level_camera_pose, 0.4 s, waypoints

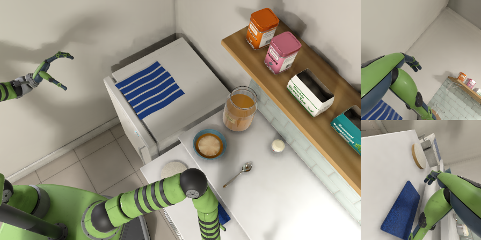R 141 1615 303, 46 82 34, -54 -4 84, 118, tips 15 -51 124, 23 134 127, 6 134 127. L -513 1148 814, 99 4 -16, -17 41 -89, 118, tips 15 27 141, 23 -110 144, 6 -110 144. Camera 1668, -1 89 45, 100 2 0
R535904326546582534446496584118t500500500i500500500m500500500 L372787454599504484483541411118t500500500i500500500m500500500

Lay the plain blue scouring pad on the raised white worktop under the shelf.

R536907326 L372787454599504484483542411118
